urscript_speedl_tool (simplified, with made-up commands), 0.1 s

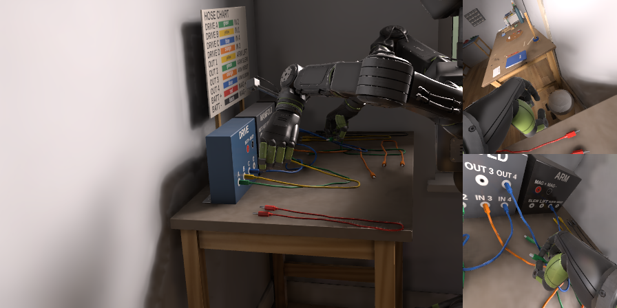R 299 450 1759, -17 98 -7, -39 0 92, 1, tips 18 35 105, 19 56 107, 7 45 63, -10 43 56, -22 42 51. L 52 366 1215, -22 97 8, 31 0 95, 9, tips 17 -30 107, 18 -64 108, 6 -43 74, -10 -40 66, -21 -40 60. Base. Camera 504, -2 26 97, 100 7 0

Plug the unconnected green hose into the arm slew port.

right: speedl(in_tool([-0.022, 0.000, 0.014, 0.00, 0.01, -0.05]), a=5)
right: rq_move(255)
right: set_thumb([0.000, 0.000, 0.000])
right: set_index([0.000, 0.000, 0.000])
right: set_middle([0.000, 0.000, 0.000])
right: set_ring([0.000, 0.000, 0.000])
right: set_little([0.000, 0.000, 0.000])
left: speedl(in_tool([0.000, 0.000, 0.000, 0.00, 0.00, 0.00]), a=5)
left: rq_move(231)
left: set_thumb([0.000, 0.000, 0.000])
left: set_index([0.000, 0.000, 0.000])
left: set_middle([0.000, 0.000, 0.000])
left: set_ring([0.000, 0.000, 0.000])
left: set_little([0.000, 0.000, 0.000])
set_base([0.000, 0.000, 0.00])
